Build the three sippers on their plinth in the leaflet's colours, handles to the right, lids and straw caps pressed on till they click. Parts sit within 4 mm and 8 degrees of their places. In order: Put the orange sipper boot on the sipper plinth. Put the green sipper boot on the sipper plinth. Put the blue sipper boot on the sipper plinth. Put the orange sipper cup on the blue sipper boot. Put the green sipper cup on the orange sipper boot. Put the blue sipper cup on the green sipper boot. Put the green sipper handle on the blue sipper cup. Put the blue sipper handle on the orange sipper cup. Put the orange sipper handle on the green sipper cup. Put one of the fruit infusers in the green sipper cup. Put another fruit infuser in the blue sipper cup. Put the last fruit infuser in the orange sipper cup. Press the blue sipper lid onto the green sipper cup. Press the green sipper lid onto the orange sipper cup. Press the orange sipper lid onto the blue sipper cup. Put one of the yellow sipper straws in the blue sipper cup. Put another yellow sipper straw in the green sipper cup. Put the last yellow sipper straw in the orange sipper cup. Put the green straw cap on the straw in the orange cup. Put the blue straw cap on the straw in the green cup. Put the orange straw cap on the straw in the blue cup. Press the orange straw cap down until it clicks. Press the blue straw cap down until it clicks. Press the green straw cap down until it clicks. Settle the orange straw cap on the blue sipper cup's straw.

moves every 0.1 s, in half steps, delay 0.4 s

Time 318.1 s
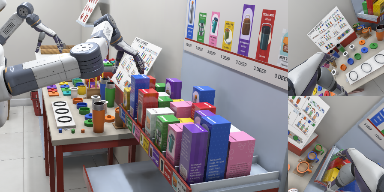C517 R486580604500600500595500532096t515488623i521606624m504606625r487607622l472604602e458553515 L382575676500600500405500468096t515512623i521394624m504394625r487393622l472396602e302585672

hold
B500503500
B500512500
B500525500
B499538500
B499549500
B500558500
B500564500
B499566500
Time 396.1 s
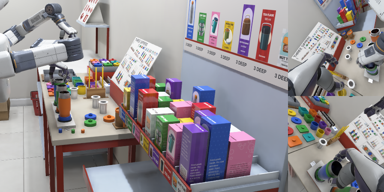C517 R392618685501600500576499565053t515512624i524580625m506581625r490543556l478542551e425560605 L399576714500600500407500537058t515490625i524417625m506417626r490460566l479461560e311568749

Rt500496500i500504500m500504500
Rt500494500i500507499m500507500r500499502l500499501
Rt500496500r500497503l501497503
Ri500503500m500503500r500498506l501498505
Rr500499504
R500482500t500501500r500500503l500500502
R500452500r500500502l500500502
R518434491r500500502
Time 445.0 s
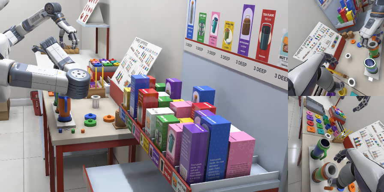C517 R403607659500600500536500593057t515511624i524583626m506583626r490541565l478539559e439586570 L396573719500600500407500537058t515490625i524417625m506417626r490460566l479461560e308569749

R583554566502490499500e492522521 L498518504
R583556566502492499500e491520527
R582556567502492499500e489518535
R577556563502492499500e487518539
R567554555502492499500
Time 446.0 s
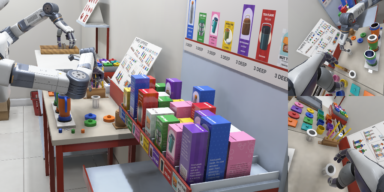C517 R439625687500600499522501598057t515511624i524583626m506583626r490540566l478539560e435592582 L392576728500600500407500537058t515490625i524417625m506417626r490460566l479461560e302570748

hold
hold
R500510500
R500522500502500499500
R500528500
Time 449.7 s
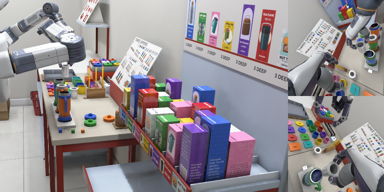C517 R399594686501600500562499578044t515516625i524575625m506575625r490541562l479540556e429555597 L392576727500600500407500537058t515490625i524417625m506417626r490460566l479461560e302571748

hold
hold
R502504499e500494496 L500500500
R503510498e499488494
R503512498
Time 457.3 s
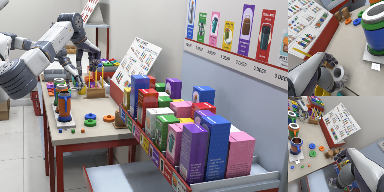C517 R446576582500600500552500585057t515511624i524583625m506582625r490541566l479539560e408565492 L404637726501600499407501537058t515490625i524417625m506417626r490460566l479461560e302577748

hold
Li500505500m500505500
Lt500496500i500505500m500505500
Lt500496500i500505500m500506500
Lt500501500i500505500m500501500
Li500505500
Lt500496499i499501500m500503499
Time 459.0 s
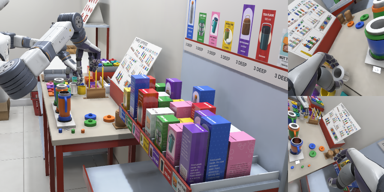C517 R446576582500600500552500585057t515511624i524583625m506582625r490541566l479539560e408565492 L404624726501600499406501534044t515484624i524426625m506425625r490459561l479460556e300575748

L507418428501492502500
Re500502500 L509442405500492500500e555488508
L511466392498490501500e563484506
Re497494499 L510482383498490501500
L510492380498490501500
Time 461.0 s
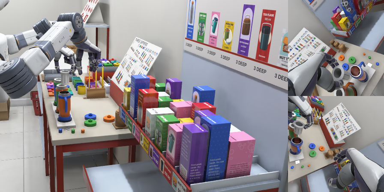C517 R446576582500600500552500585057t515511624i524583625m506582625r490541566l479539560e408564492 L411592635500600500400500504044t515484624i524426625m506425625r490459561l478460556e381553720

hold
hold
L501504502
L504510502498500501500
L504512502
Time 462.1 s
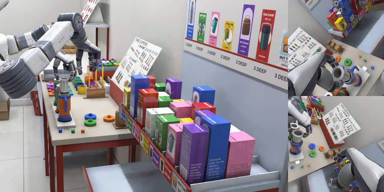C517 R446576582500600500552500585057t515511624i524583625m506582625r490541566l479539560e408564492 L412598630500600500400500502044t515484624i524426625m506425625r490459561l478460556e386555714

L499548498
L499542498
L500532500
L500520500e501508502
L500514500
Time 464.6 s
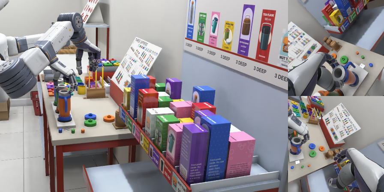C517 R446576582500600500552500585057t515511624i524583625m506582625r490541566l479539560e408564492 L412613629500600499400500502044t515485625i524426625m506426625r490459561l478460556e388564714

Lt500502500i500498500m500498500
Lt500504500i500496500m500496500
Lt500506500i500492500m500492500r500500501l500500501
Lt500504500r500500502l500500502
Lt500501500l500501503
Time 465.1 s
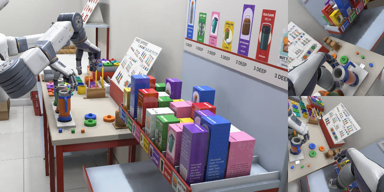C517 R446576582500600500552500585063t515508624i524586625m506586625r490541566l479539560e408564492 L412613629500600499400500502045t515485625i524426625m506426625r490459561l478460556e388564714

Lr500500502
R500500507500496500500 L500492504t500499500r500500502
R499502524500484500500 L498474515500502500500l501500501
R496514543500474500500 L496456535500506500500r500500502
R495538560500464500500 L495446567500510500500r500501501
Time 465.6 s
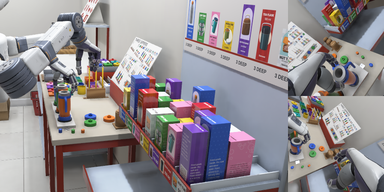C517 R446576582500600500552500585065t515507624i524587625m506587625r490541566l479539560e408564492 L412613629500600499400500502058t515490625i524418625m506418625r490459563l478461558e388564714

R495562567500460500500 L493444591500512500500
R494572570500458500500 L491444602500514500500
R495574567500458500500 L491444602500514500500
R494574565500458500500 L491442602500514500500
R494574565500458500500e541520547 L492444601500514500500e382502564
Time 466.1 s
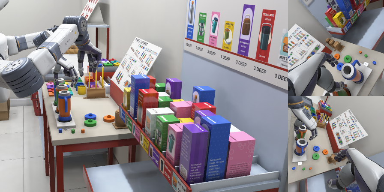C517 R445582592500600500532500595065t515507624i524587625m506587625r490541566l479539560e414565497 L411603640500600500400500508057t515490625i524418625m506417625r491460566l479461559e377561726

R495574567502460499500 L492444601500514500500
R495574567502458499500 L492444601500514500500
R495572567500460500500 L492444601501514502500
R495572567500458500500 L492444601501514502500
R495572567500458500500 L492446601500514500500
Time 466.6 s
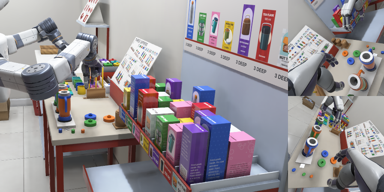C517 R444599607500600500501500600065t515507624i524587625m506587625r490541566l479539560e422569506 L409591663500600500402500519057t515490625i524418625m506417625r491460566l479461559e355561741

R495574567500458500500 L492450597500514500500
R495574567500460500500e530532578 L492456590500514500500
R495574567500460500500 L493472575501510502500
R495574567500458500500 L496502550502508499500
R494572565500458500500 L499522524
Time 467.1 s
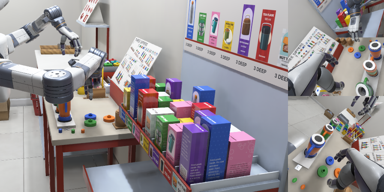C517 R442616623500600500466500594065t515507624i524587625m506587625r490541566l479539560e432577522 L407577687500600499405500530057t515490625i524418625m506417625r491460566l479461559e333564748

R495568564502460499500 L501520509
R494562555502466499500
R495554541502476499500
R498540523500486500500
R501522509 L499500498
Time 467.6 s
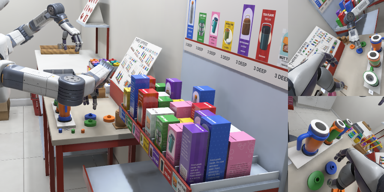C517 R441634639500600499436500577065t515507624i524587625m506587625r490541566l479539560e438587543 L406575701501600500407501537057t515490625i524418625m506417625r491460566l479461559e324567750

R501508502500498500500
hold
hold
R497512499
R497524499e499506503
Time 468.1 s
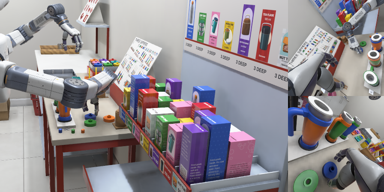C517 R440644647499600500425500566065t515507624i524587625m506587625r490541566l479539560e438593556 L406576701501600500407500536057t515490625i524418625m506417625r491460566l479461559e323567750

R497532499e498508501
R500528500 Le497494499
R500520500
hold
hold
hold
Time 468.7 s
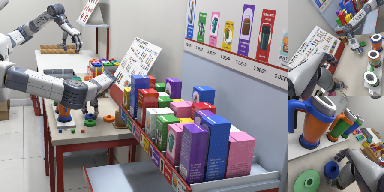C517 R440648646500600500425500566065t515507624i524587625m506587625r490541566l479539560e438594556 L406576701501600500407501536057t515490625i524418625m506417625r491460566l479461559e323567750

Rt500507500i500495500m500495500
hold
Ri500495500m500495500
Rt500505500i500495500m500495500
Rt500499500i500500499m500495500
Rt500506500i500497500m500497500
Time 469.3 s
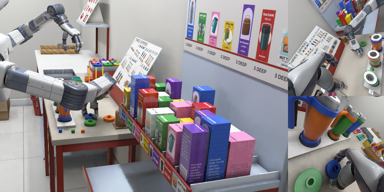C517 R440650646500600500425500566063t515508624i524586625m506586625r490541566l479539560e438595556 L406576701501600500407500536057t515490625i524418625m506417625r491460566l479461559e323566750

Rt501522497i499490499m500491498r500500498l500500498
Rt503537492i498483498m500485496r500500497
R500496500t503540489i498480497m500482495l501500497
R500472500500510500500t503540488i498478496m500479494r500500497
R498444501500522500500r500500497l501500498
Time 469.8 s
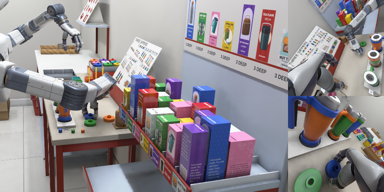C517 R440650646500600500425500566054t515512624i524581625m506580626r490541566l479539560e438595556 L406576701501600500407500536057t515490625i524418625m506417625r491460566l479461559e323566750

R496426500500534500500r500500497l500500498
R489420502500538500500r500500497l500500498
R482420504500540500500
R475422509500540500500r500501497l500501498e505450474
R467428511500540500500e504444476
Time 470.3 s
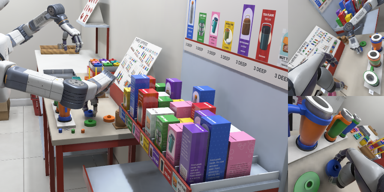C517 R440644647500600500431500573050t515515624i524581625m506580625r490540562l479540556e438593554 L406576701501600500407500536057t515490625i524418625m506417625r491460566l479461559e323566750

R460432511500540500500
R454436512501540502500r499501498l500501498
R447438514501540502500 L500500500
R444444516501540502500
R441446518500542500500r500502499
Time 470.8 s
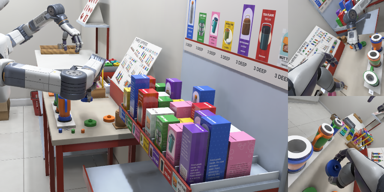C517 R434625648500600500459500591050t515515624i524581625m506580625r490541558l479541553e439582547 L406576701501600500407500536057t515490625i524418625m506417625r491460566l479461559e323566750

R439448519500542500500
R438450517500540500500
R438450517500540500500
R438450517500540500500
R439452519501540502500
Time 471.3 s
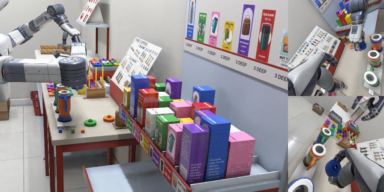C517 R421611652500600500492500600050t515515624i524581625m506580625r490543556l478541551e440570547 L406576701501600500407500536057t515490625i524418625m506417625r491460566l479461559e323566750

R442462517499538503500
R456486513498528501500
R475508509500520500500e494478532
R490516504
hold
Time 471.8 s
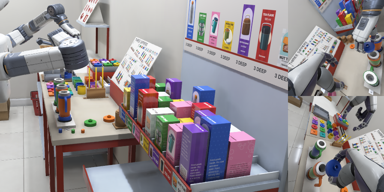C517 R407599656500600501525499597050t515515624i524581625m506580625r490543556l478541551e439556556 L406576701501600500407500536057t515490625i524418625m506417625r491460566l479461559e323566750

R499502498
hold
hold
R507518503494500509500t504540488
R512538504487500517500
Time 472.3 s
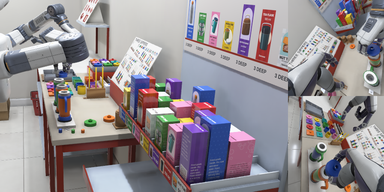C517 R402600658500600500536500593050t515515624i524581625m506580625r490543556l478541551e437551563 L406576701501600500407500536057t515490625i524418625m506417625r491460566l479461559e323566750

R513546506483500522500
R510540505483500522500
R507530503485500521500
R504524502488500519500
R503516501493500511500
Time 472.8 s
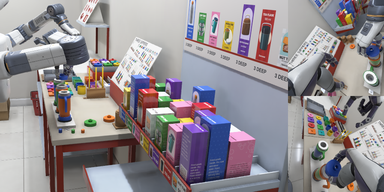C517 R403605658491599494536509593050t515515624i524581625m506580625r490543556l478541551e438555564 L406576701501600500407500536057t515490625i524418625m506417625r491460566l479461559e323566750

R501510502
R497504499
R493502497
R491500494
R492500495
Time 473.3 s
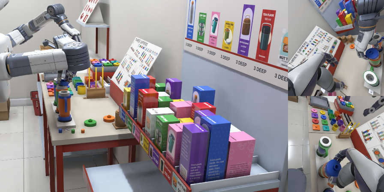C517 R404611658479597485534521592050t515515624i524581625m506580625r490543556l478541551e439560566 L406576701501600500407500536057t515490625i524418625m506417625r491460566l479461559e323566750

R492502495506500491500
R492504495513500483500
R494506494516500476500
R495508496516500476500e499488494
R496508498515500479500e498490497
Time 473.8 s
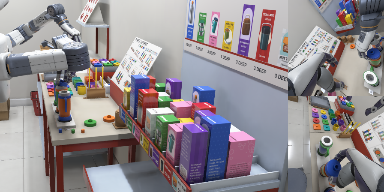C517 R402611657480597486534520592050t515515624i524581625m506580625r490543556l478541551e439560566 L406576701501600500407500536057t515490625i524418625m506417625r491460566l479461559e323566750

R497508499513500483500
hold
hold
hold
R500506500
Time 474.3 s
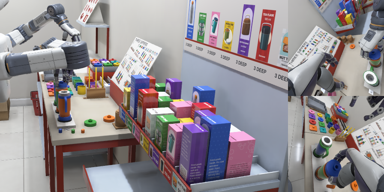C517 R402613657498600499536502593050t515515624i524581625m506580625r490543556l478541551e439558564 L406576701501600500407500536057t515490625i524418625m506417625r491460566l479461559e323566750

R500512500t505540487m499479494
R500518500
R499520498
R499528498
R499534498
R500536500t503540487
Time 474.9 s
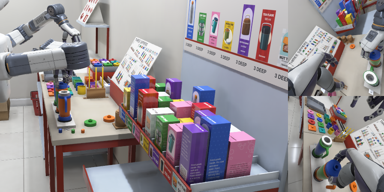C517 R402614657500600500536500593050t515515624i524581625m506580625r490543556l478541551e439559564 L406576701501600500407501536057t515490625i524418625m506417625r491460566l479461559e323566750

R501534497
hold
hold
R499520498
R499514498
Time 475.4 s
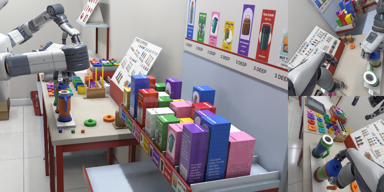C517 R402616657500600501536499593050t515514624i524580625m505579624r490543556l478541551e439561564 L406576700501600500407501536057t515490625i524418625m506417625r491460566l479461559e323566750

R499510498
R501508497
hold
R499508498
hold
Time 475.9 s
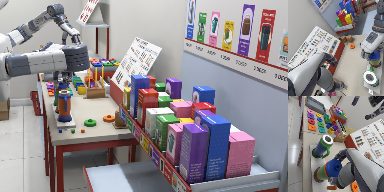C517 R402616657500600501536499593050t515514624i524580625m505579624r490543556l478541551e439561564 L406576700501600500407501536057t515490625i524418625m506417625r491460566l479461559e323566750

hold
R500500500500500500500
hold
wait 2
R500500500500500500500
hold
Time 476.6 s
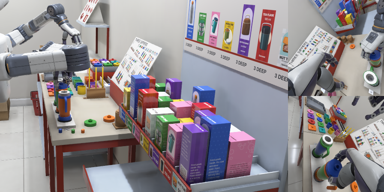C517 R402616657500600501536499593050t515514624i524580625m505579625r490543556l478541551e439561564 L406576701501600500407501536057t515490625i524418625m506417625r491460566l479461559e323566750

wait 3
Rt501522496i499489499m501490498
Rt500499500i500499500m500499500
Rt500498500i500502500m500502500
Rt500497500i500504500m500504500
Rt500491499i500510500m500510500r500499502l500499501
Rt500492500m501509500r500496504l501497503
Rt500496500i499501500m501503500r500499505l500498505
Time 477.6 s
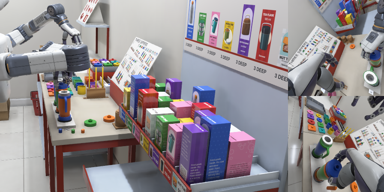C517 R402616657501600502536498593053t515512624i524581625m505579625r490543556l478541551e439561564 L406576701501600500407500536057t515490625i524418625m506417625r491460566l479461559e323566750

Rt500501500r500499503l500499503
R500486500498500501500t500503500r500501504l500500502
R499460498497500502500i500499500l501500502
R513440490497496499500r500501503
R535440473499488498500r500500502l501500502
